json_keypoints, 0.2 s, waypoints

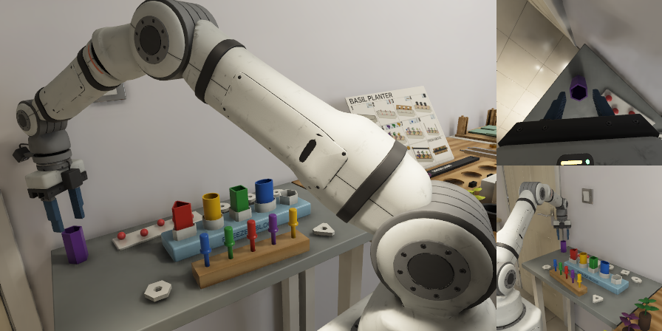R 671 299 100, 0 0 -100, 65 -76 0, 51. Base. Camera -94 346 409, 79 -54 -31, -58 -81 -6
{"arm": {"points": [671.3, 299.5, 219.8, 648.2, 326.1, 99.7, 694.7, 272.1, 99.9]}, "base": [0.0, 0.0, 0.000]}

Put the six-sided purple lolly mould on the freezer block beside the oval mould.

{"arm": {"points": [670.1, 299.5, 212.1, 646.9, 326.1, 92.0, 693.4, 272.1, 92.2]}}
